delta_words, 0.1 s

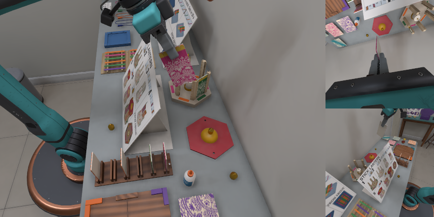R 16 282 382, 48 87 -5, -5 8 100, 3. Base. Camera 700, -2 79 61, 100 2 0

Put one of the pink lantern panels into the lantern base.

R right 37 down 1 away 53 tipnear 7 ccw 18 tipleft 1 close 3 B500500500
